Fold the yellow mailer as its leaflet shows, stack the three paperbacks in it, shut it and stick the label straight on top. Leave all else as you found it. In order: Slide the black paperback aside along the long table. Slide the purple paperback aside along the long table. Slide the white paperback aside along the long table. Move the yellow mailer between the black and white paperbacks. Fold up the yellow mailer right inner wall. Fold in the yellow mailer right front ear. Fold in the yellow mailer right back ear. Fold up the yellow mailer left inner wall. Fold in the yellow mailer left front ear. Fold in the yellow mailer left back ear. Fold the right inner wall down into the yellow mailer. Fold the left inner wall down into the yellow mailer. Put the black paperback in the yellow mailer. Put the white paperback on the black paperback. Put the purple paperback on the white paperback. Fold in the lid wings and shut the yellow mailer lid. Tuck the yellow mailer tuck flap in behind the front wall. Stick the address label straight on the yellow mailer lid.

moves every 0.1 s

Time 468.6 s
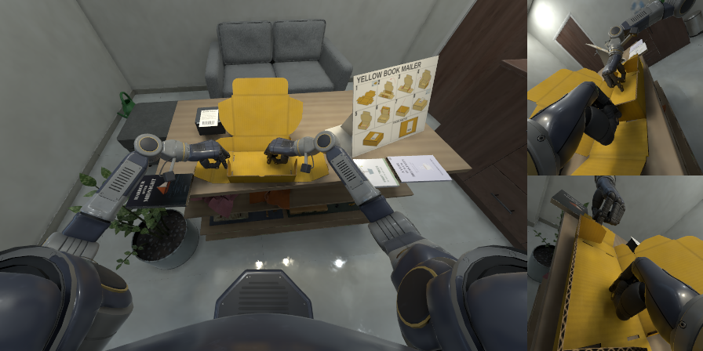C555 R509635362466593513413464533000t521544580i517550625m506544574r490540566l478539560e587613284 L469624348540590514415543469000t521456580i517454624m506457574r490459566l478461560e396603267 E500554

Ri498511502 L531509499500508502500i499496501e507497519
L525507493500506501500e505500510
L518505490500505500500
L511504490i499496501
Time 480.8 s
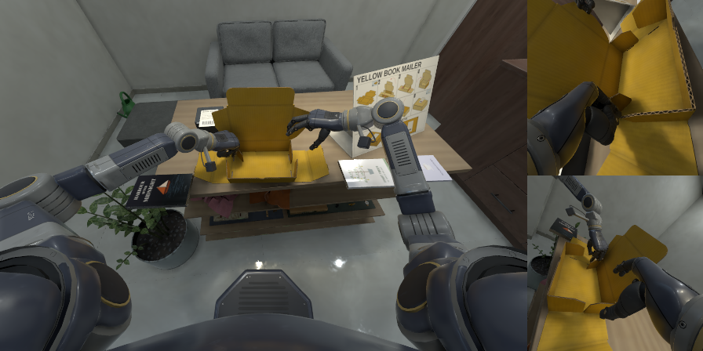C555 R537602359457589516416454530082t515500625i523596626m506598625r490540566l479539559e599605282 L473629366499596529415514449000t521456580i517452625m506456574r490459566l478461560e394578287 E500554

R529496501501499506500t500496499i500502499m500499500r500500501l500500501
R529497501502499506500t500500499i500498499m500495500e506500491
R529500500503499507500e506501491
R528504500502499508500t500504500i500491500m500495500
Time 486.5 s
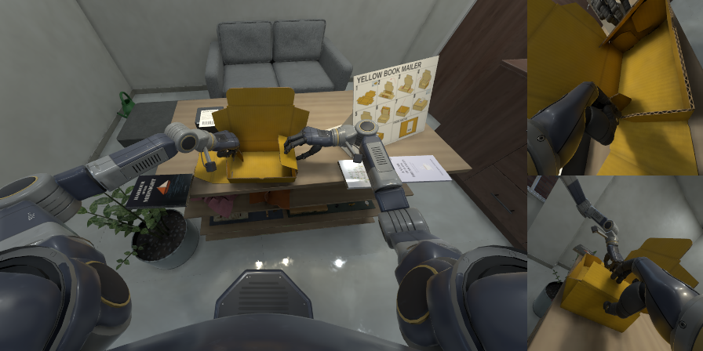C555 R530618357437578500422437501047t515516625i524578625m507577625r490540566l479539560e591609286 L473630366499596529415514449000t521456580i517452625m506456574r490459566l478461560e394578287 E500554

R496507500500500484500
R496510500500500486500m500501501
R495513500499500487500i500499500e504493505 Lm499501500
R496512501499500488500e505492505
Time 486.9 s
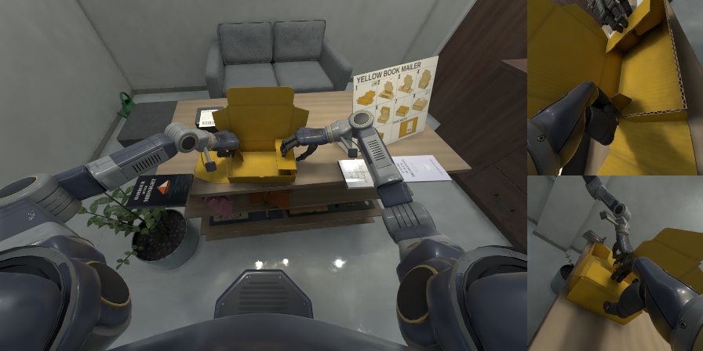C555 R529621357455589500411455501048t515516625i523578625m506579625r490540566l479539560e593605289 L473630366499596529415514449000t521456580i517452625m506456574r490459566l478461560e394578287 E500554

R499509501500500489500t500503500i500497500m500500501
R499512500499500491500t500508499i500497500m499497500r500500499l500500499
R498514501499499493500m499496500r500500498l500500498
R497517501499499494500t500507499i500495500m499495500r500500497
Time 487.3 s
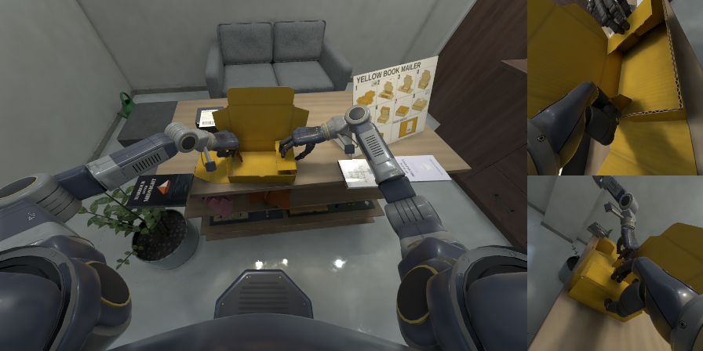C555 R528621357464593501407464500042t515522624i523578625m507579624r490540565l479539559e594602291 L472630366499596529415514449000t521456580i517452625m506457574r490459566l478461560e394578288 E500554

R497519502499499493500t501505499i500494499m500494500r500500497l500500498 Lm500500501
R497520502499499487500t501505499m500494500l500501498
R498522501499500482500i500494500r500501498
R499524501498500482500t500505499 Lm499501501
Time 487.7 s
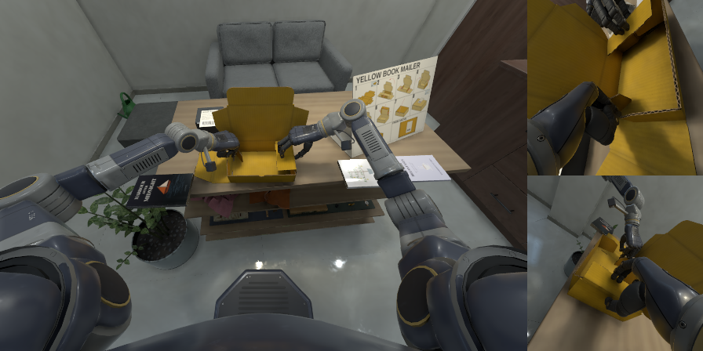C555 R528621358471596501404471499039t516524624i524577624m507577623r490540562l479540556e594600294 L472630366498596529415514449000t521456580i517452625m507456574r490459566l478461560e394578288 E500554

R501526501498500484500t500506499i499494501m499494501 L500516498
R502528501499500486500t500507499i499493501m499494501 L500512499
R502530501499500486500t500509499m499493501 L500507501
R503532501498498485500t501510498i499492501m500492501l500500499 L500502503
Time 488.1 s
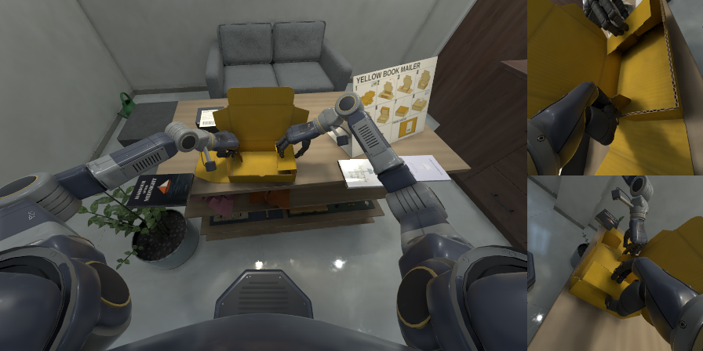C555 R528620358484599501401484499037t515524624i523576624m507576623r490541562l479540556e594596297 L472630366498596527415513449000t521456580i517452625m506457575r490459566l478461560e394578289 E500554

R503535501498497485500t501512497i499491500m500492500r500500499 L500499504
R505536501499498483500t501513497m500491500 L500498504
R501502503500500500500t500515496i499490500 L501502503500500500500
Rt500516496m500491500 Lm501499500
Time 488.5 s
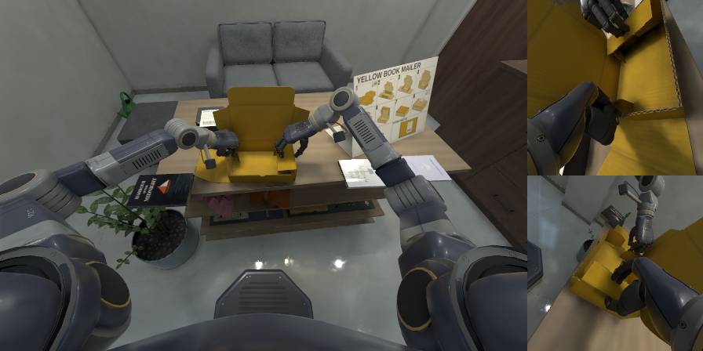C555 R528619358487599500401487497033t516525624i523573624m506573624r490541561l478540555e593594298 L472629366497596526415511449000t521456580i517452625m506457575r490459566l478461560e395577288 E500554

R500505502500500499500t501516496i500491499m499492499r500501499l501500499
Rt500509498
R498502497t499503500i500498501m500499501
Rt499499501i500501501m500502501r500499501l500500501
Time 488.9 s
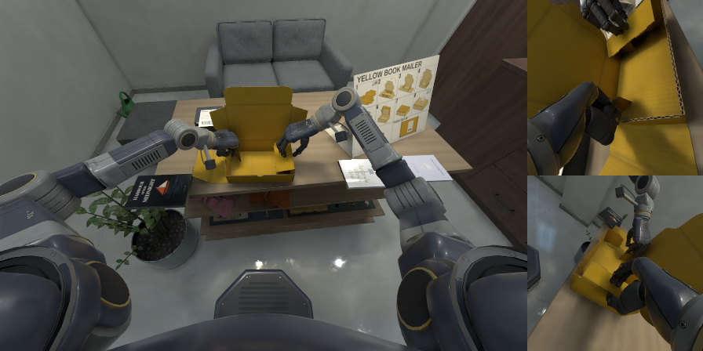C555 R527619357488599500401488497021t516531623i523567624m506567623r490542560l479540554e593594297 L472629365497596526415511449000t521456580i517452625m507456574r490459566l478461560e394577287 E500554

R500502498
R501501499t500503500i501499501m500499501r499499502l500500502
Lm499500500
R500502499i500498500m500497500r500500501
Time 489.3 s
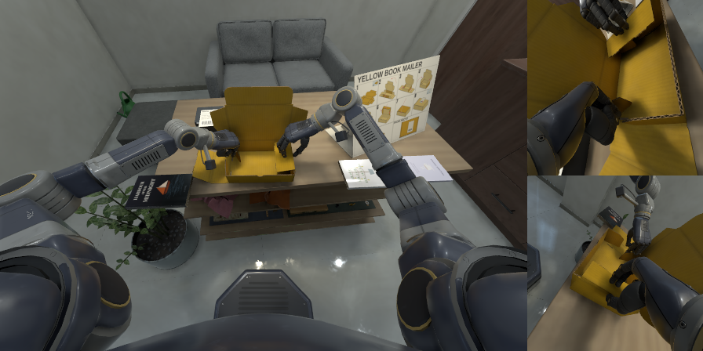C555 R528619357488599500401488497022t516530624i524567625m506568625r490541562l479540556e593594297 L472629365497596526415511449000t521456580i517452625m506456574r490459566l478461560e394577287 E500554

Rt500505499i500497499m500496499
hold
hold
R501497498 L500501500
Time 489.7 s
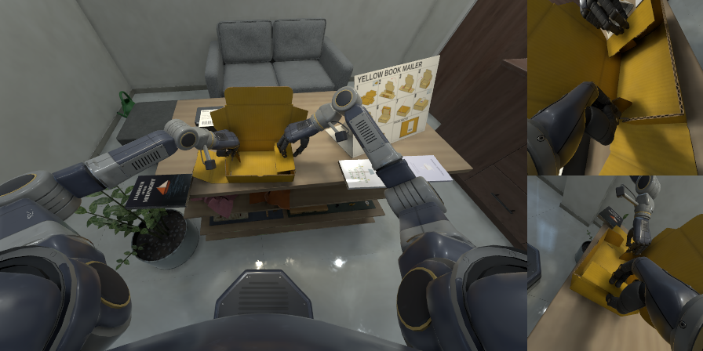C555 R527619357488599500401488497021t516530624i524565625m506567625r490541562l479540556e593594297 L472629365497596526415511449000t521456580i517452625m506456574r490459566l478461560e394577287 E500554

R501494498t499501500i499500500m500499500r500500501l500499501 L500500501
R501496499500501504500t499492501i500507501m500507501r500500502l500500502 L500500501m501500501
R500501499500501509500t499492501i500505501m500506501l500500502e503508492
R500504498500501511500t500485501i501514501m500512501r500500502l500500502
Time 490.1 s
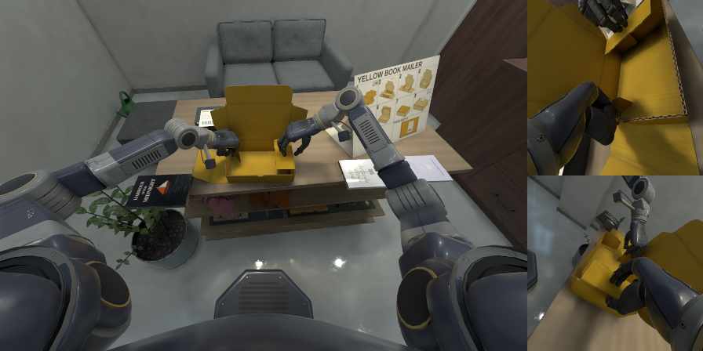C555 R527617357482598500402482498030t515525624i523569625m506570625r490541564l478540558e594595296 L472629365497596526415511449000t521456580i517452625m506457574r490459566l478461560e394576287 E500554

R500505498500502511500t500496500i501506500m500502500r500500502
R500505499500502511500t500491500i500513500m500508500
R500505499500501510500t500498499i500502499m500503500
R500504499500501509500t500493500i500505500m500511500
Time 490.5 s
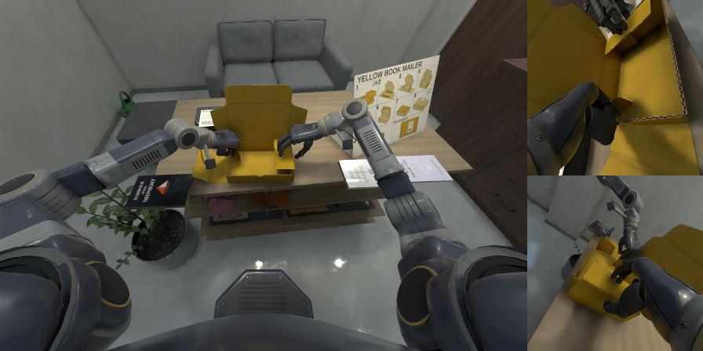C555 R527619357466594501406466500049t515516625i524581625m506578625r490541566l478540559e593601291 L472629365497596526415511449000t521456580i517452625m507457574r490459566l478461560e394576287 E500554

R500504499499501507500i500502500m500509500
R499510499499500505500m501508500
R498515499500500502500 Lm499500500
R497515499500500497500m500498500
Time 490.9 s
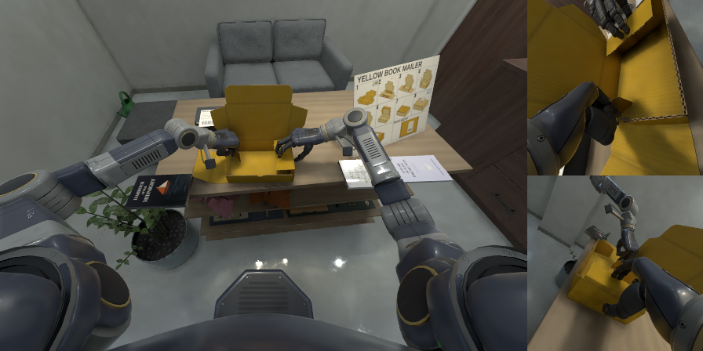C555 R526623356458591500409459501059t515511625i524583625m507587625r490541566l478540559e592605289 L472629365497596526415511449000t521456580i517452625m506457574r490459566l478461560e394577287 E500554

R498512499500500492500t500502499m500496500
R499507500501500489500m500495500
R498502500501499488500t500505500m500499500 Lm500500501
R498502500500499487500t501507500i499496500m499497500l501500500
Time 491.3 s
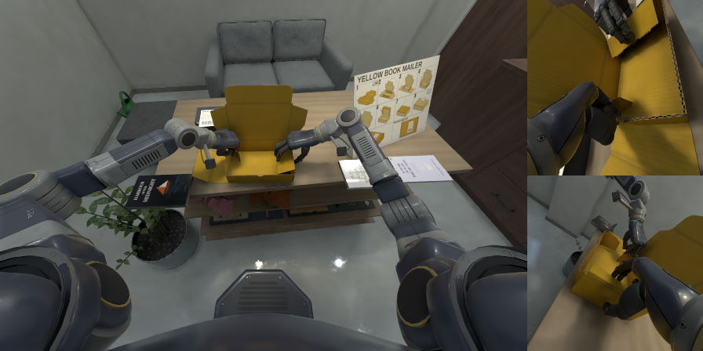C555 R526626357469595501405469500056t515513624i524584625m507584625r490541566l478540559e592603291 L472629366497596526415511449000t521456580i517452625m506457574r490459566l478461560e394577287 E500554

R498503500499499486500r500500498l501500499e501484513
R499505500500499485500t500503500l501500498
R501507500500500484500i500497500r500500498l500500498
R503509500500501487500 Lm501500501
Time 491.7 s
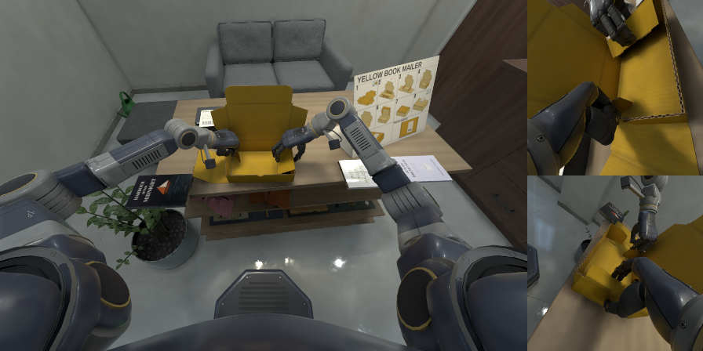C555 R525625357488599501401488499049t515519624i523582625m506584624r490541564l479540558e592596297 L472629366497596526415511449000t521456580i517452625m506457574r490459566l478461560e395577288 E500554

R504510500499500491500
R505512500499500492500
R505512500499500492500r500500499
R505513500499501493500
